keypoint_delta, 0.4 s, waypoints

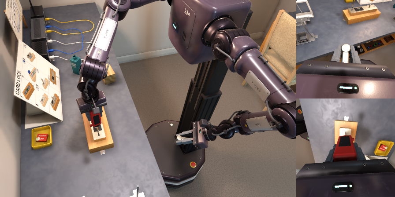R -189 836 593, 0 100 0, -88 0 -48, 42. L 186 886 517, -82 57 8, 10 0 99, 23. Base. Camera 1066, 4 77 64, 100 -5 0

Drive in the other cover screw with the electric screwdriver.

R500502501490500496509500504 L499500499497501478502500523 B500500500
